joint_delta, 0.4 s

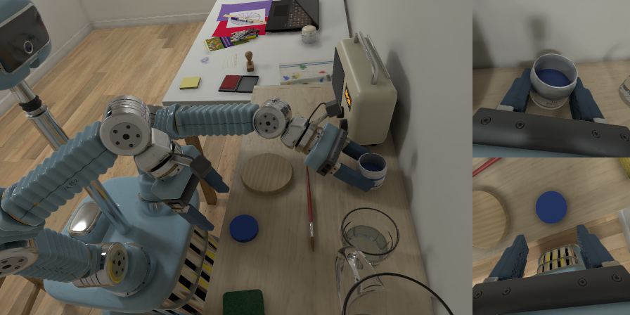R joints 81 2 117 79 -30 91 -140, 431 -176 964, 41 2 -91, -18 -98 -10, 72. L joints 118 -52 110 59 50 33 156, 725 -57 938, 87 -29 -40, -31 -95 0, 54. Torso joints 250. Camera 600 -496 1439, -22 67 -71, 98 17 -14

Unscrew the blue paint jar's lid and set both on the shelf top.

R450597610553370535619500 L509483507509513472496490
